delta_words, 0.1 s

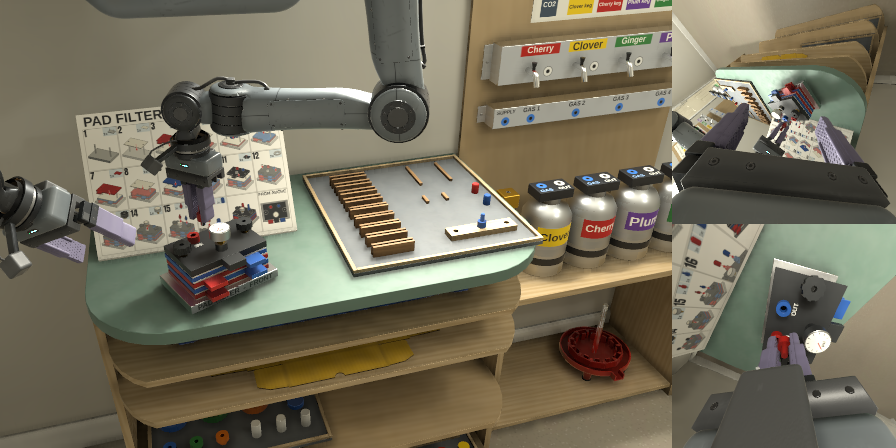R -260 586 1035, 1 100 0, 89 -1 -46, 17. L -347 491 779, 49 73 47, -87 43 25, 94. Base. Camera 735, -1 51 86, 100 1 0

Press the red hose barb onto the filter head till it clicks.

R left 19 down 9 near 5 tipleft 1 close 17 L right 0 tipaway 0 B500500500
